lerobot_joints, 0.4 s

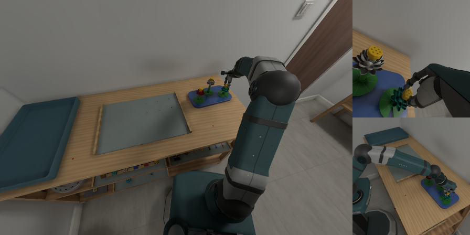R joints 10 33 82 29 0, 720 -100 103, 1 0 -100, 99 -17 1, 1, tips 3 36 124, 26 59 126, 6 45 70. Torso joints 492. Camera 14 180 616, 60 6 -80, 10 -99 0
{"j1.pos": 9.9, "j2.pos": 32.5, "j3.pos": 81.5, "j4.pos": 28.6, "j5.pos": -0.1, "grip.pos": 1, "thumb_x.pos": 2.9, "thumb_y.pos": 35.9, "thumb_z.pos": 124.4, "index_x.pos": 26.4, "index_y.pos": 59.1, "index_z.pos": 125.8, "middle_x.pos": 6.4, "middle_y.pos": 44.8, "middle_z.pos": 69.6, "t1.pos": 491.7}

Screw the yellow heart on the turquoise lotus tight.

{"j1.pos": 10.0, "j2.pos": 32.6, "j3.pos": 81.5, "j4.pos": 28.8, "j5.pos": -0.2, "grip.pos": 0, "thumb_x.pos": 18.0, "thumb_y.pos": 45.5, "thumb_z.pos": 120.2, "index_x.pos": 18.7, "index_y.pos": 49.0, "index_z.pos": 120.5, "middle_x.pos": 6.4, "middle_y.pos": 44.7, "middle_z.pos": 68.8, "t1.pos": 491.6}
